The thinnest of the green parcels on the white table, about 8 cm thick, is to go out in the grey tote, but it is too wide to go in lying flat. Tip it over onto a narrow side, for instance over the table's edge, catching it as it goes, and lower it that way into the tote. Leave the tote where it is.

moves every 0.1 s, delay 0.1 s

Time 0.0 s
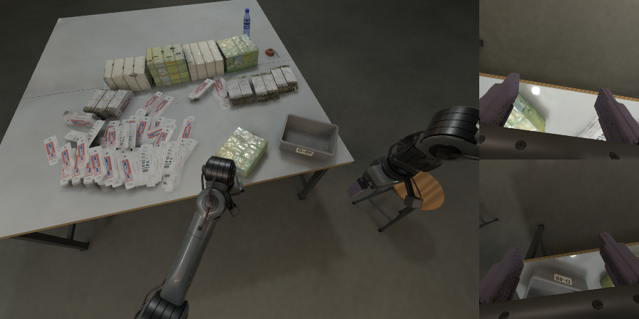C559 R598645309500600500403500477094e634534258 L487668309500600500403500477094e456643230

hold
B500499503
B500498509
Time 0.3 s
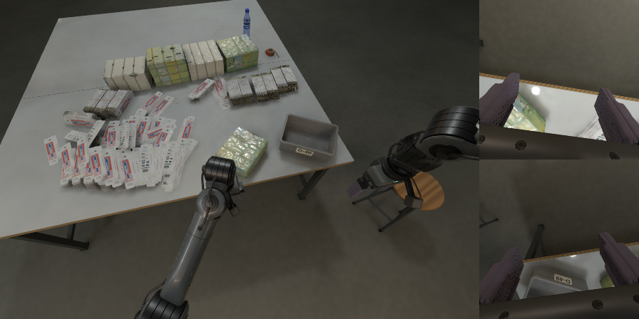C559 R598645309500600500403500477094e634534258 L487668309500600500403500477094e456643230

B501496518
B502494527
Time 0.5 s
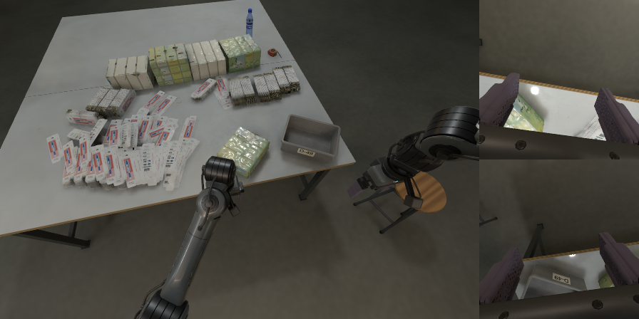C559 R598645309500600500403500477094e634534257 L487668309500600500403500477094e456643230

B502491536
B502490544
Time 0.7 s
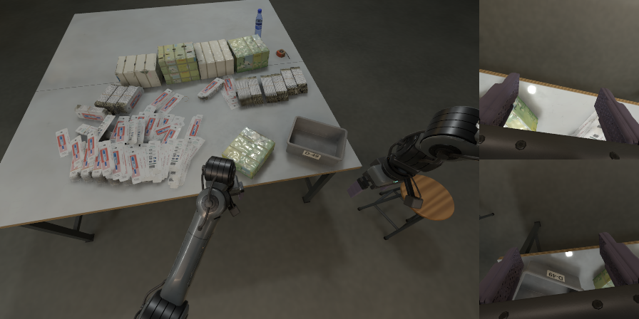C559 R598645309500600500403500477094e634534258 L487668309500600500403500477094e456643230

B502488552
B503486559
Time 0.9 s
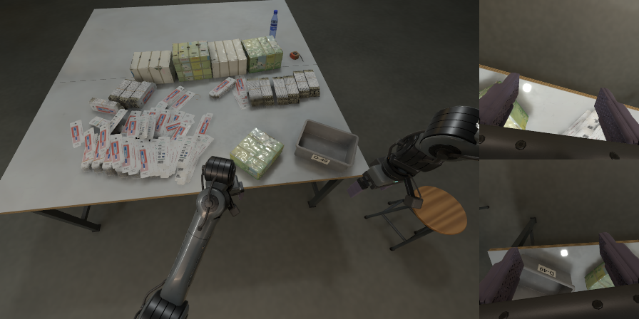C559 R598644309500600500403500477094e635534256 L487668309500600500403500477094e456643231

B504485565
B504484569
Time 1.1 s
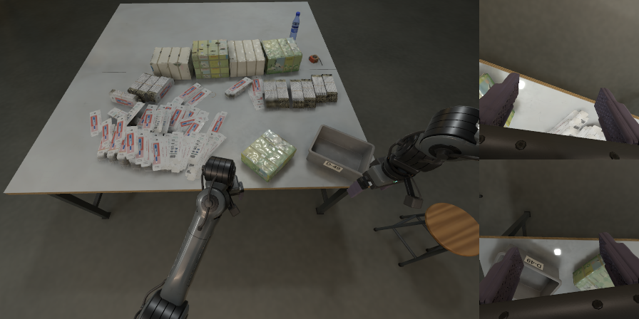C559 R598644309500600500403500477094e634534258 L487668309500600500403500477094e456643230

B504483573
B504483576
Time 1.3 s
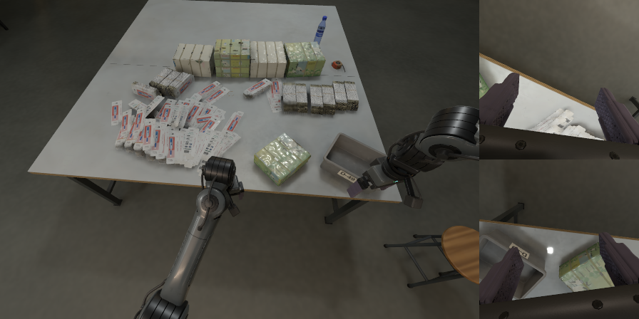C559 R598645309500600500403500477094e635534254 L487668309500600500403500477094e456643231

B504482579
B505482580
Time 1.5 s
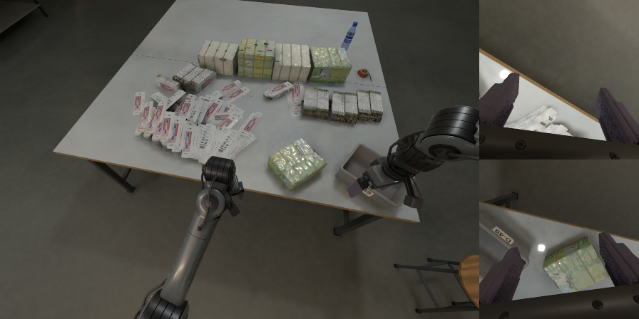C559 R598644309500600500403500477094e635534254 L487668309500600500403500477094e456643231

B505482580
B504482579
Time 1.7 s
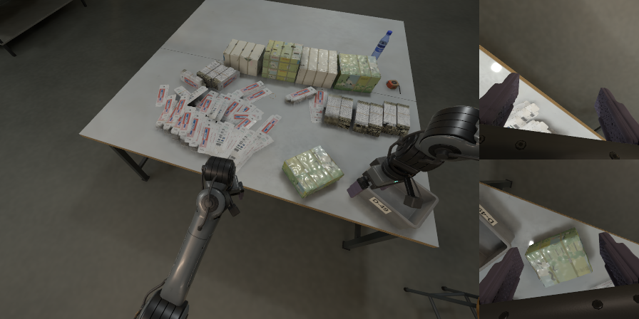C559 R598645309500600500403500477094e635534254 L487668309500600500403500477094e456643231

B504482577
B504483574
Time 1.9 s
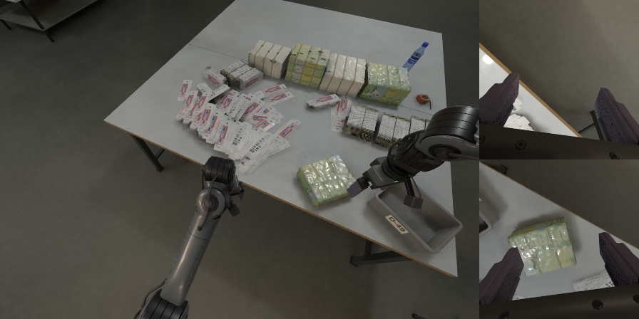C559 R598645309500600500403500477094e635534254 L487668309500600500403500477094e456643231

B504484569
B504485564
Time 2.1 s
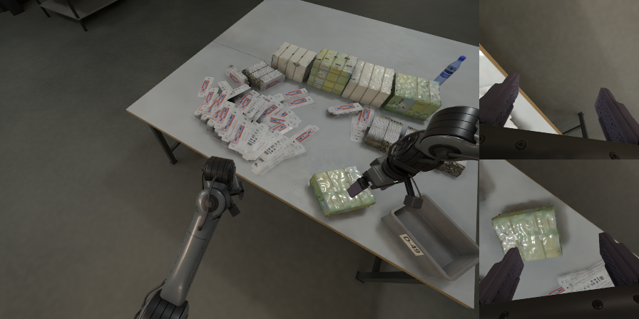C559 R598644309500600500403500477094e635534255 L487668309500600500403500477094e456643231

B503487558
B503488552
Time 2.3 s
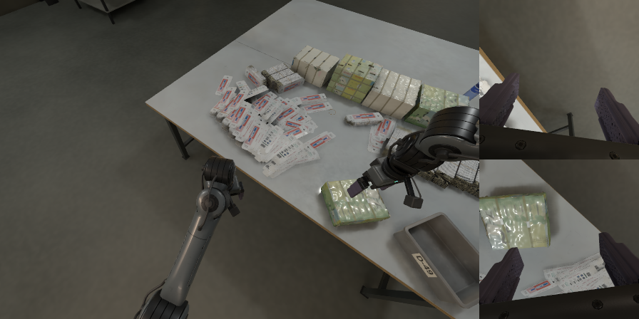C559 R598644309500600500403500477094e635534255 L487668309500600500403500477094e456643231

B502490545
B502492537
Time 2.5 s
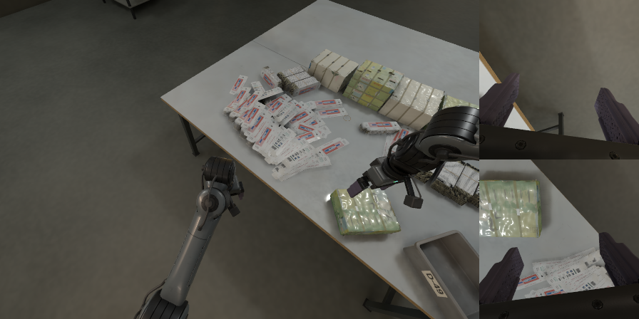C559 R598645309500600500403500477094e634534256 L487668309500600500403500477094e456643230

B501494528
B501495519
